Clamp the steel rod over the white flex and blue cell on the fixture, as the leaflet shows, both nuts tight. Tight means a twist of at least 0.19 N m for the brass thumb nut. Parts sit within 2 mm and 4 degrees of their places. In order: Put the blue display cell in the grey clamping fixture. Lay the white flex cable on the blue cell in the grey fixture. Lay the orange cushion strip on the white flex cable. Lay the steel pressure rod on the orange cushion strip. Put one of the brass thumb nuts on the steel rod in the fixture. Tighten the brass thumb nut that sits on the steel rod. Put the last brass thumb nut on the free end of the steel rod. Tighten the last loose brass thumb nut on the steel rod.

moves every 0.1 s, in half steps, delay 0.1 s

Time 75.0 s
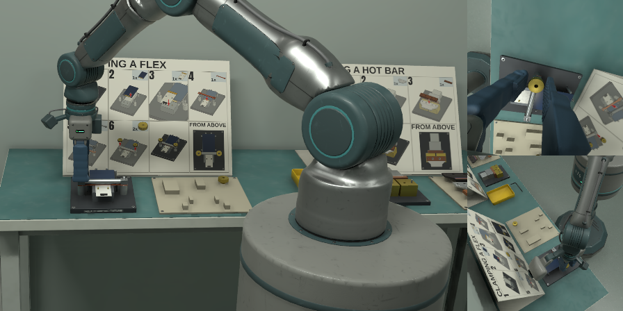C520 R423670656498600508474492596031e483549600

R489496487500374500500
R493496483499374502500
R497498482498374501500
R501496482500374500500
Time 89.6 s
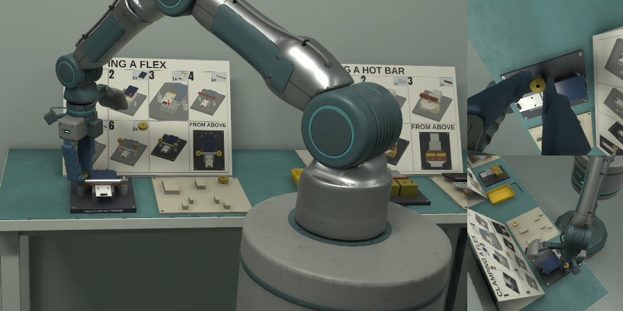C520 R426670655504600508538491592030e483549599

R502498499500492500500
R496498502500454500500
R491498504500414500500
R488498501500390500500
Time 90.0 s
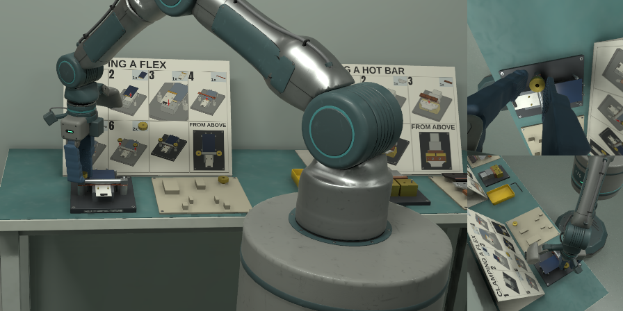C520 R425670656502600509519491598031e483549599

R486498497500386502500
R487496493500384502500
R490496491499384502500
R493496489500386500500
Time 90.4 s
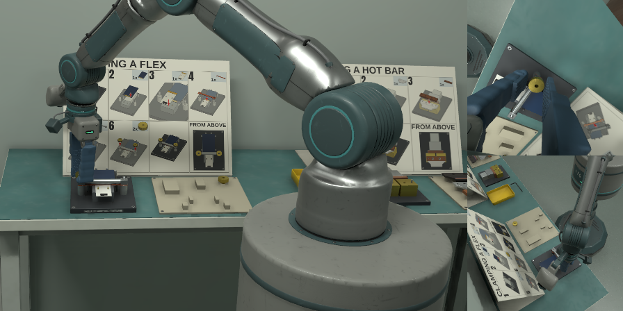C520 R422671655495600507443491581031e483549600

R493496486500386500500
R495496484498386501500
R500496482498386501500
R504496483500386502500
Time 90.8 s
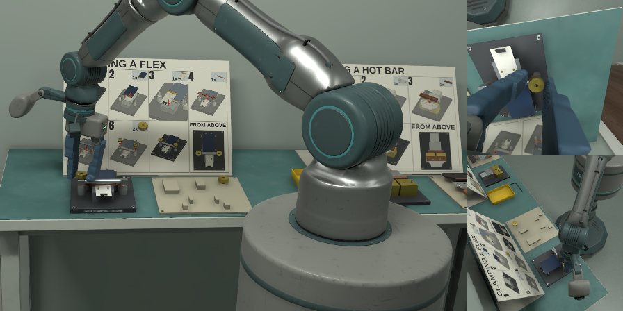C520 R420670653492600503403492525031e484549600

R505496482500386502500
R509498483498386500500
R512498485498386499500
R515498488500384500500
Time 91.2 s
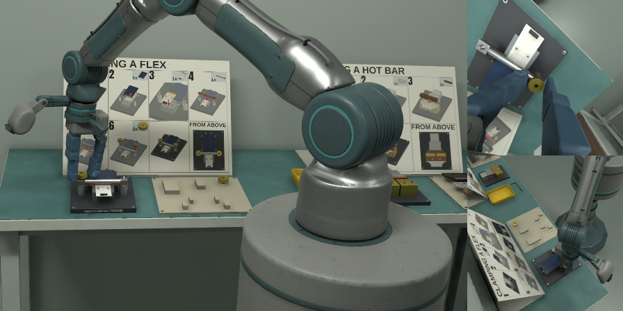C520 R421670649493600495421492439031e484549601

R515496490500384500500
R517496493499386498500
R518498497499386498500
R518498500500386500500
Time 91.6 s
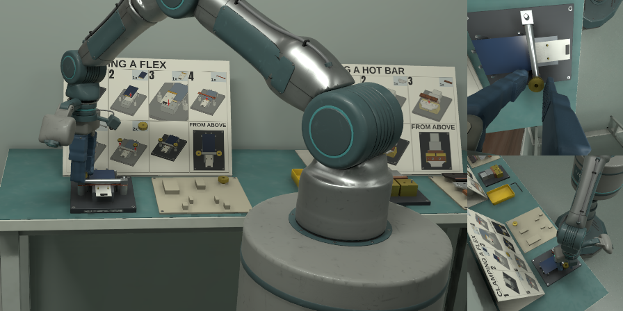C520 R423670648498600492480491402031e484551601

R518496502502386500500
R515496505502386498500
R512496507501394498500
R507496507500430497500
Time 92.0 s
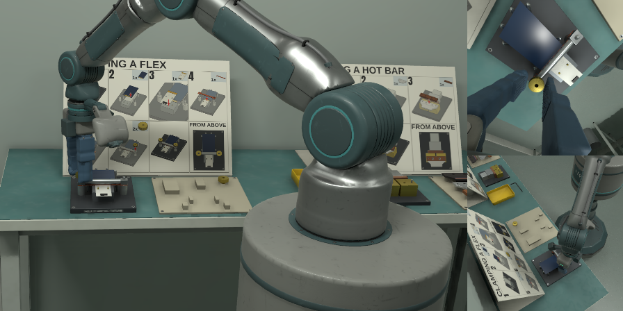C520 R427670649505600494565492424031e483551601

hold
hold
R503498498501502502500
hold
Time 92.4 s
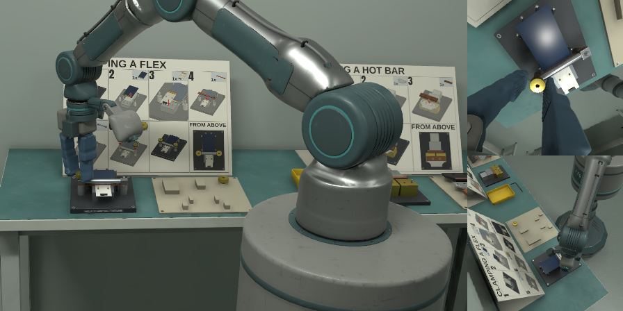C520 R427670650507600495579491439031e483552601

hold
hold
R502496499500500500478
hold
hold
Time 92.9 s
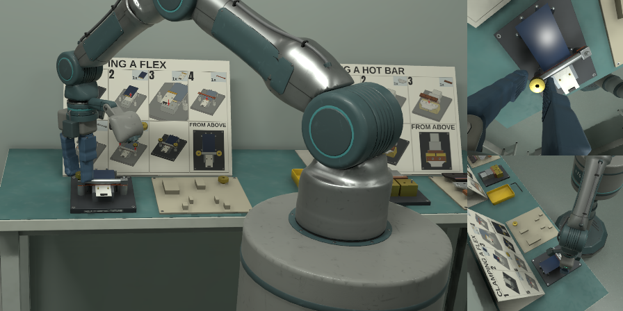C520 R427670650507600495579491439030e483552601

hold
hold
hold
R502496496500522500500
R498496494500560500500
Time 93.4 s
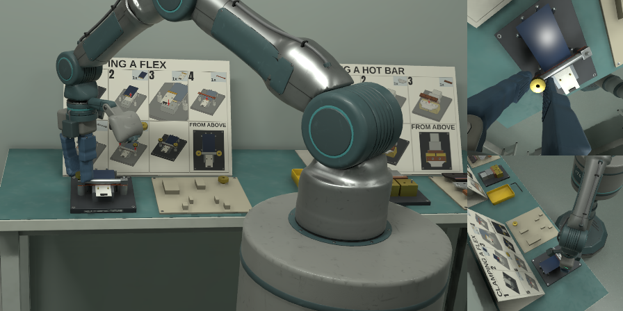C520 R427670650507600495579491439025e483552601

R494496492500592500500
R493496493499604501500
R492496495499604502500
R491496496499602502500
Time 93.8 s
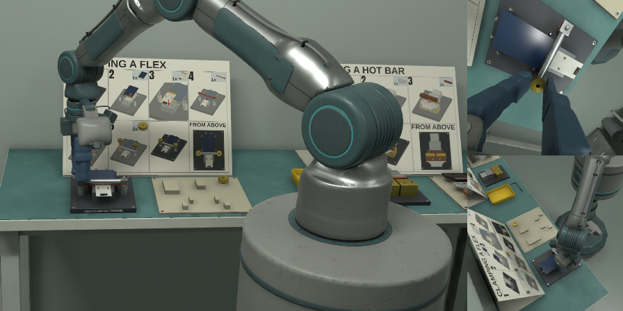C520 R425670649504600492536491407025e483552601

R490496500500604502500
R492496502500604502500
R492496503500604502500
R494496507500602500500
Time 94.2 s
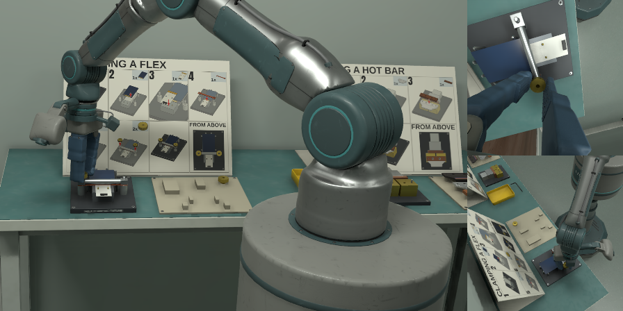C520 R423671649496600492456492411025e484551601

R496496505498582501500
R500496503500542503500
R503496500502512501500
R503496500
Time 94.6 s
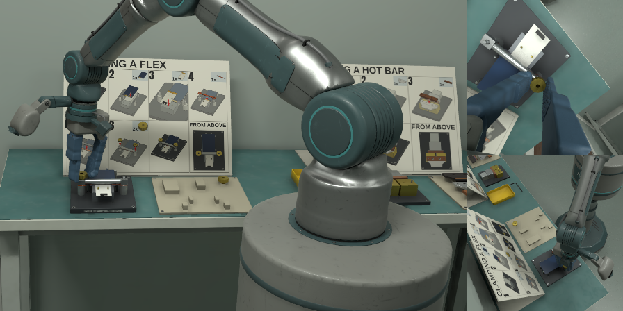C520 R422671650493600495421491440025e484550601

hold
R503496500500502500500
R502496501500516500500
R500496503500530500500
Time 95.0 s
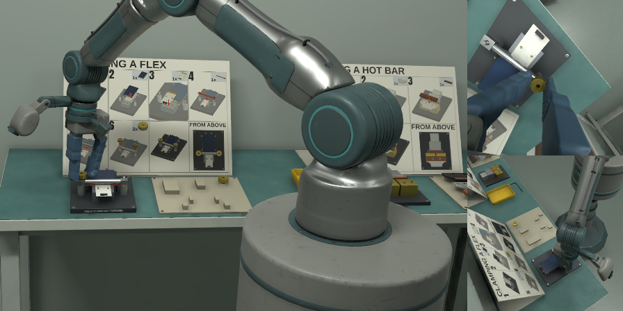C520 R422671650493600495420492440025e484550601

R500496503502538501500
R502496504502540501500
R503496504501540503500
R503496503499540502500
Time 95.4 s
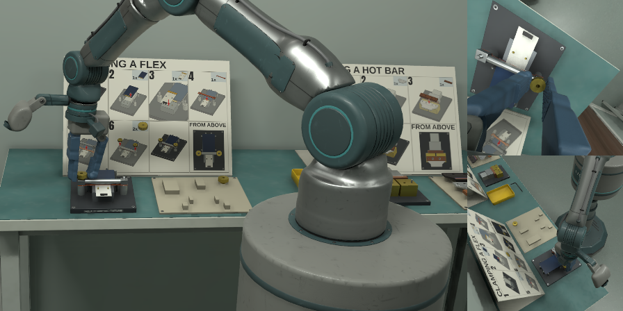C520 R421671651492600497408492461025e484549601

R502496505500542500500
R503496505500542500500
R503496505500542500500
R504496504500540500500
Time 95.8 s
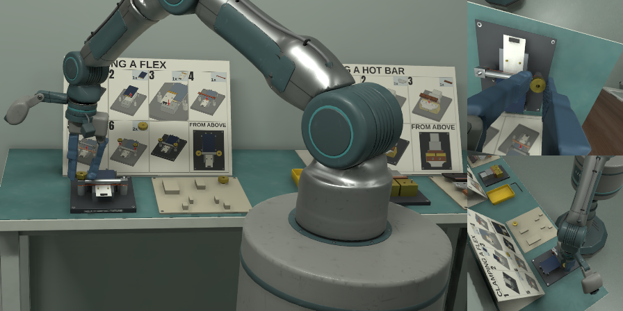C520 R421671652492600499401492490025e484549601

R504496504500540500500
R504496504502540502500
R504496504502540502500
R505496503500540500500
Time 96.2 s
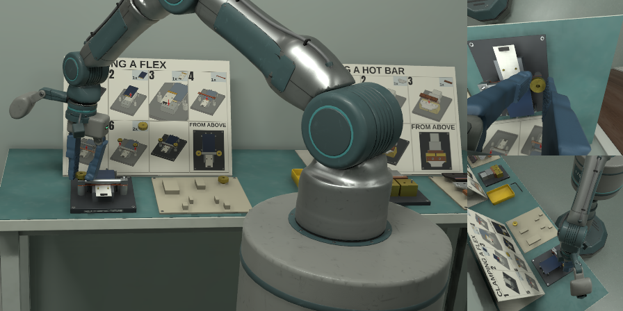C520 R421670653491600502403491522025e484549600

R505496505500542500500
R506496504500542500500
R506496504500540500500
R506496503500540500500
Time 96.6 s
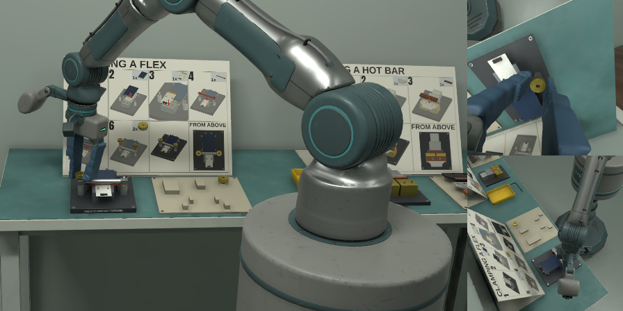C520 R421671654493600504414492550025e484548600

R507496503502542499500
R507496503502542499500
R507496502501540502500
R507496501501540501500
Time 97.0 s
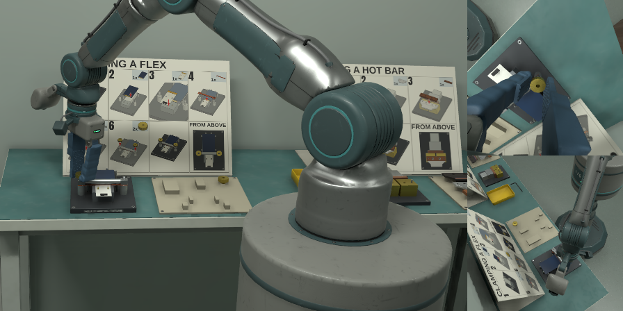C520 R422671654494600506429492570025e484548600

R509496502500540500500
R507496500500538500500
R506496502500524500500
hold
